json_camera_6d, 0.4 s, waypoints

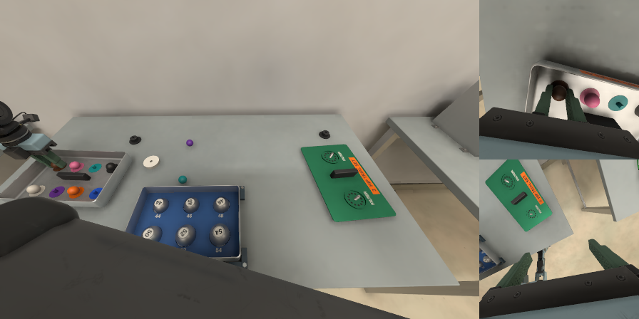R 461 4 172, 0 63 78, 97 19 -15, 110. L -638 15 554, 0 63 78, 100 1 -1, 26. Base. Camera 1287, 0 -63 -78
{"right": {"position": [0.461, 0.004, 0.172], "rotation": [0.246, -0.753, 0.610, 0.969, 0.192, -0.155], "gripper": 0.110}, "left": {"position": [-0.638, 0.015, 0.554], "rotation": [0.010, -0.775, 0.632, 1.000, 0.007, -0.008], "gripper": 0.026}, "base": [0.000, 0.000, 0.000]}

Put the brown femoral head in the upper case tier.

{"right": {"position": [0.461, 0.005, 0.172], "rotation": [0.246, -0.753, 0.610, 0.969, 0.191, -0.155], "gripper": 0.110}, "left": {"position": [-0.638, 0.015, 0.554], "rotation": [0.011, -0.776, 0.631, 1.000, 0.009, -0.007], "gripper": 0.041}, "base": [0.000, 0.000, 0.000]}
